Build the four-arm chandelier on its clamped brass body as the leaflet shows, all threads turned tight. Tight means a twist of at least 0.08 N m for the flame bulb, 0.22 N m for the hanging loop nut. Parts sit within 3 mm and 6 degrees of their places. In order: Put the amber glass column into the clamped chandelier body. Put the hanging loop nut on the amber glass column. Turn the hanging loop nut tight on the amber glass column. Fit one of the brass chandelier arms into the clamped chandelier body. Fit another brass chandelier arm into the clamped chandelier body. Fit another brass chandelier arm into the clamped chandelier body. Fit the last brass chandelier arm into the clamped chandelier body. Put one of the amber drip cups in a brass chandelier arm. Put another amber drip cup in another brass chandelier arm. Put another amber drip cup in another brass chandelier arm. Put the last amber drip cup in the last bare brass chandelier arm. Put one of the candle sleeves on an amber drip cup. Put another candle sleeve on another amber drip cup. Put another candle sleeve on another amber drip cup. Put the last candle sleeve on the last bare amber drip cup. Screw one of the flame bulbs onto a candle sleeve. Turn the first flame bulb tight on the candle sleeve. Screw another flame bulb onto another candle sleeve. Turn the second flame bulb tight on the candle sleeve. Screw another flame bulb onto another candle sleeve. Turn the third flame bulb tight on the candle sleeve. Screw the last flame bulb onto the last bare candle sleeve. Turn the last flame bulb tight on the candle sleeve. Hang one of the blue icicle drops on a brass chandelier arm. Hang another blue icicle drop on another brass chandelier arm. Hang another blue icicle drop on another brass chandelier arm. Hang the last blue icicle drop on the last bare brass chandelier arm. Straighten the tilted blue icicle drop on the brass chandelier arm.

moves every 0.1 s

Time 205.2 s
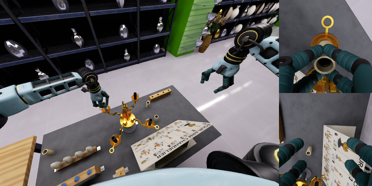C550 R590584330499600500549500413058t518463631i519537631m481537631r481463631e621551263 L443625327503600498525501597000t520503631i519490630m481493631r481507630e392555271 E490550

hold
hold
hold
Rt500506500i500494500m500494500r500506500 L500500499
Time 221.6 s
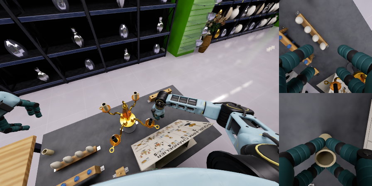C550 R532663328500600500543500410000t519492630i519508630m481508630r481492630e593586287 L395583284500600500525500597032t519524631i519476631m481476631r481524631e372550214 E490550

R490441493500500501500t499505498i500491496m500490496r500510496
R488437491t499506497i500489495m500489495r500511495
R486436490t500506497
R485436490m500489495r500512495
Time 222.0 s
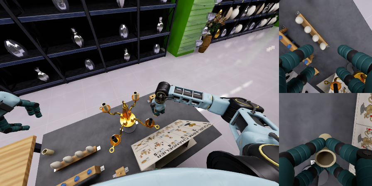C550 R528641325499600501543501410000t519493630i519507630m481507630r481493630e596580289 L395583284500600500525500597032t519524631i519476631m481476631r481524631e372550214 E490550

R484437488
R483437486500500501500t499506498
R482439482
R482441477e488479517
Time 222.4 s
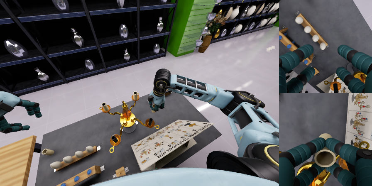C550 R522619320498600502543502410000t519493630i519507630m481507630r481493631e594575294 L395583284500600500525500597032t519524631i519476631m481476631r481524631e372550214 E490550

R481448469e487470519
R480459458e490469517
R483474455e489473514
R487488458e493484509
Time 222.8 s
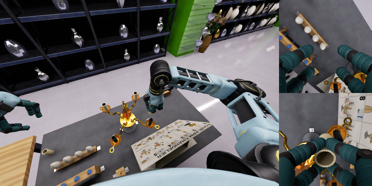C550 R515603308498600502543503410000t519493630i519507630m481507630r481493631e590565299 L395583284500600500525500597032t519524631i519476631m481476631r481524631e372550214 E490550

R492497470e494491506
R497500483498500501500e496497502
hold
R501500498t499504499i500493497m500493497r500508497
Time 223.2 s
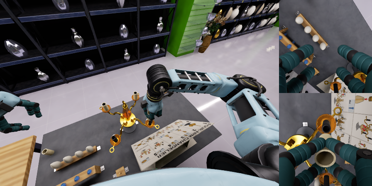C550 R512602300498600501543502410000t519493630i519507630m481507630r481493631e588563301 L395583284500600500525500597032t519524631i519476631m481476631r481524631e372550214 E490550

hold
Rm500492497r500508496
Ri500492497
R502500499
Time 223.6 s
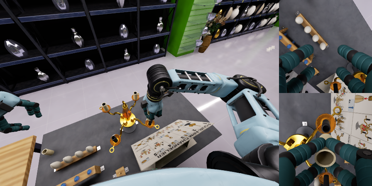C550 R512603300498600501543502410000t519493630i519507630m481507631r481493631e589563301 L395583284500600500525500597032t519524631i519476631m481476631r481524631e372550214 E490550

R507506501501500501500
R513512503502500501500
R513517503502500501500
R508518501
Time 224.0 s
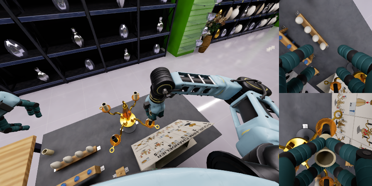C550 R515606301497600502543503410000t519493631i519507631m481507631r481493631e593564298 L395583284500600500525500597032t519524631i519476631m481476631r481524631e372550214 E490550

R503517500
R501518500
R500523499
R501530499
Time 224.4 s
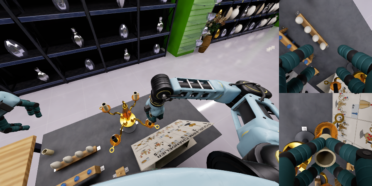C550 R516613302497600502543503410000t519493631i519507631m481507631r481493631e594567297 L395583284500600500525500597032t519524631i519476631m481476631r481524631e372550214 E490550

R501531499t500505498i500491496m500491496r500510496
R501529499t500506497i500490495m500490495r500511495
R501521499t499507497i500488495m500488495r500512495
R500514499i500488494m500488494r500513494
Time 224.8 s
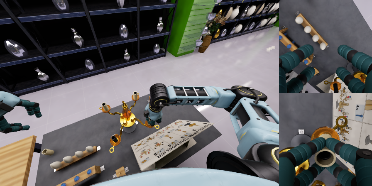C550 R515624302497600502543503410000t519494630i519507630m481507630r481493631e594571295 L395583284500600500525500597032t519524631i519476631m481476631r481524631e372550214 E490550

R501507499t499507497
Rt499504498i500492496m500492496r500509496
hold
hold
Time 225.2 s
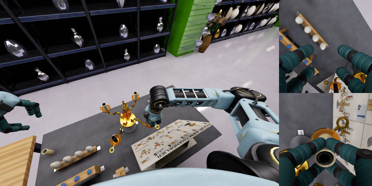C550 R516626302497600502543504410000t519493630i519507630m481507630r481493631e594572295 L395583284500600500525500597032t519524631i519476631m481476631r481524631e372550214 E490550

Rr500508496
Rt499499499i500498498m500498498r500502498
Rt500490501i500509500m500509500r500492500
Rt500484501i500516501m500516501r500484501
Rt500484501i500517501m500517501r500483501
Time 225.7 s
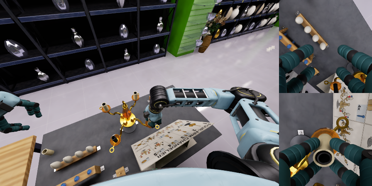C550 R516626302497600502543504410019t519482631i519517631m481516631r481484631e594572295 L395583284500600500525500597032t519524631i519476631m481476631r481524631e372550214 E490550

Rt499488500r500486500
Rt499496500i500505500m500505500r500495500
hold
R501498499t500501500 L500501498
R501488499 L494512496500499500500
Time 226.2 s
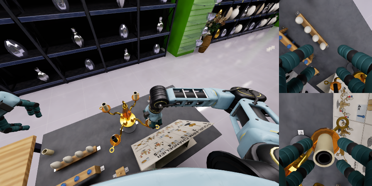C550 R516625302497600502543504410033t518475631i519524631m481524631r481475631e594572295 L395583284500600500525500597032t519524631i519476631m481476631r481524631e372550214 E490550

R504475499 L486525494500498500500
R515464501 L478539491500496500500
R528459504 L472548489500494500500
R543460505 L470553488501492501500e506509477
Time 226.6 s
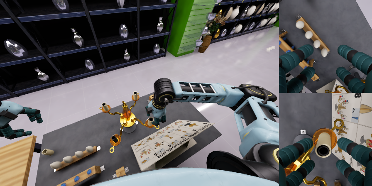C550 R520615302496600503543504410033t518475631i519524631m481524631r481476631e598567293 L388596281501600499521500598032t519524631i519476631m481476631r481524631e373552207 E490550

R552463506 L469554488501491501500e506508481
R558468506499500499500 L469554488501491501500e504505486
R560471506 L469554489500491501500e503503490
R562474505499500498500 L468555488500490501500
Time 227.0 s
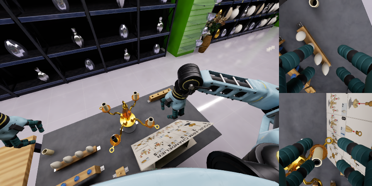C550 R539603305496600503543504410033t518475631i519524631m481524631r481476631e613558280 L376615278501600499510500599032t519524631i519476631m481476631r481524631e374554202 E490550

R562476503 L468555489501490501500
R563479501499500498500 L468555488501490501500
R564480499499500498500 L468554488501491501500
R565482497 L468553488501492501500
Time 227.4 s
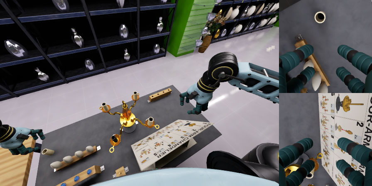C550 R561595306497600502543503410033t518475631i519524631m481524631r481476631e623550259 L364635274501600499498501600032t519524631i519476631m481476631r481524631e374554203 E490550

R565483495499500498500 L470551489501493501500
R565484493e504489447 L475543491501495501500
R565484492 L481532493501496502500
R564484492 L489518496
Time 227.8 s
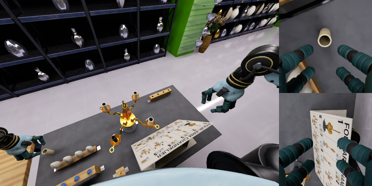C550 R584589304498600501543502410033t518475631i519524631m481524631r481476631e625545239 L355652271501600500491500600032t519524631i519476631m481476631r481524631e372555210 E490550

R562484492499500498500
R552487493 L499501498
R539490495
R523494497 L500500500500500500500
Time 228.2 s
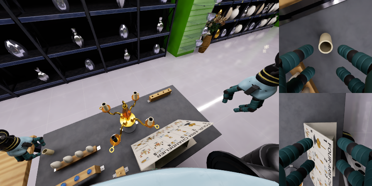C550 R602584302499600500543501410033t518475631i519524631m481524631r481476631e623543230 L353654271500600500490500600032t519524631i519476631m481476631r481524631e372555211 E490550

L500500500
hold
hold
hold
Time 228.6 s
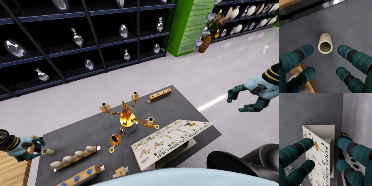C550 R605583302500600500543500410033t518475631i519524631m481524631r481476631e623543229 L353654271500600500490500600032t519524631i519476631m481476631r481524631e372555211 E490550

hold
L500511499t500495500i500505500m500505500r500495500
L500523499
L500531499t500495500i500505500m500505500
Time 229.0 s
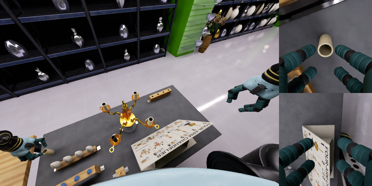C550 R605583302500600500543500410033t518475631i519524631m481524631r481476631e623543229 L353659271500600500490500600024t519520631i519479631m481480631r481521631e372555214 E490550

L500532499t500499500
L500527500t500495499i500507498m500507498r500493498
L500520500t500498499i500503499m500503499r500497499
L501511499t500495499i500507498m500507498r500493498
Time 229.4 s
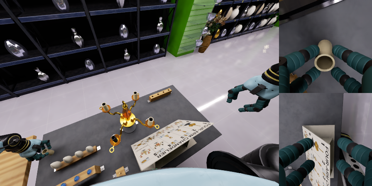C550 R605583302500600500543500410033t518475631i519524631m481524631r481476631e623543229 L353668271500600500490500600016t519516630i519484630m481485630r481516630e371558221 E490550

Lt500502501i500498501m500497501r500502501
Lt500502501
hold
hold
Lt500495500i500504500m500504500r500496500
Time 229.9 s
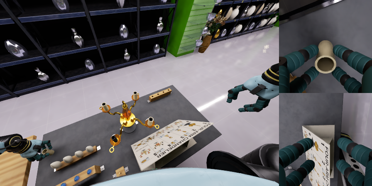C550 R605583302500600500543500410033t518475631i519524631m481524631r481476631e623543229 L353669271500600500490500600019t519518631i519483631m481482631r481518631e371558221 E490550

hold
Lt500495500r500496500
Lt500495500i500504500m500504500r500496500
Lt500495500i500504500m500504500r500496500
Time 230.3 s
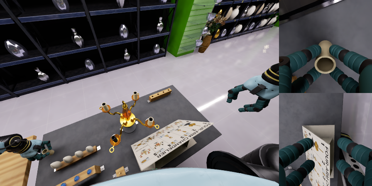C550 R605583302500600500543500410033t518475631i519524631m481524631r481476631e623543229 L353669271500600500490500600009t519512631i519487631m481487631r481513631e371558221 E490550

Lt500495500i500504500m500504500r500496500
Lt500499500i500504500m500499500r500496500
Lt500501500i500499500r500496500
Lt500498499i500502499m500502499r500499499
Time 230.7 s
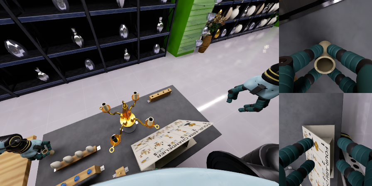C550 R605583302500600500543500410033t518475631i519524631m481524631r481476631e623543229 L353669271500600500490500600004t519510631i519489631m481487631r481510631e371558221 E490550

Lt500494498i500507497m500509497r500496498
Lt500491496i500512495m500513495r500490495
Lt500494497i500509496m500509496r500491496
L501497499m500508497r500493497
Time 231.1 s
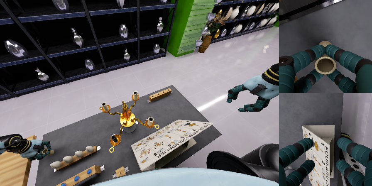C550 R605583302500600500543500410033t518475631i519524631m481524631r481476631e623543229 L353669271500600500490500600000t519506630i519492630m481491630r481509630e371558221 E490550

L505488500
L511478501500499500500
L526470504500497499500
L540465507500495499500t499495499i500508497m500509497r500492497
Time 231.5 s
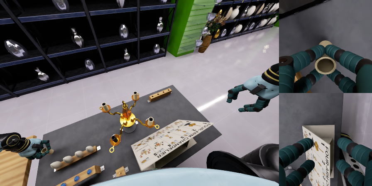C550 R605583302500600500543500410033t518475631i519524631m481524631r481476631e623543229 L357663271500600500489500599000t519506630i519492630m481491630r481509630e372556216 E490550

L549464508500493499500t499494498i500509496m500510496r500490496
L552464509500492500500t499493497i500510495m500511495r500489495
L554465510500491499500
L554465510500490499500
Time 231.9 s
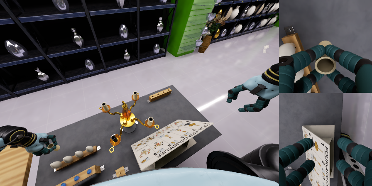C550 R605583302500600500543500410033t518475631i519524631m481524631r481476631e623543229 L375650275500600501480499598000t519506630i519492630m481491630r481508630e372554210 E490550

L554465510500489499500
L554465510500489499500
L555466510500489499500
L555466510500489499500
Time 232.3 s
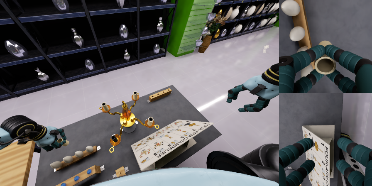C550 R605583302500600500543500410033t518475631i519524631m481524631r481476631e623543229 L394637279500600501467499594000t519506630i519492630m481492630r481508630e372554211 E490550

L555466510500488498500
L555465510500488498500
L554466510500488499500
L554466509499488499500
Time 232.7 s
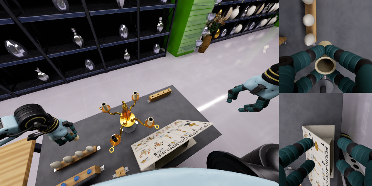C550 R605583302500600500543500410033t518475631i519524631m481524631r481476631e623543229 L413625283500600502453498588000t519506630i519492630m481492630r481508630e371553220 E490550

Re500501500 L555466508499488499500e503492547
L556466508500489499500e506488551
L556467506500489499500
L557468504500490499500
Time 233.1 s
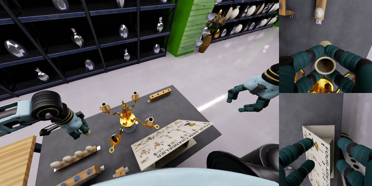C550 R605583302500600500543500410033t518475631i519524631m481524631r481476631e623543229 L433613286500600502441498581000t519506630i519492630m481492630r481508630e373550238 E490550

L558471501500490499500
L560476497500491499500
L560482491500492499500e532485555
L558489486500494498500
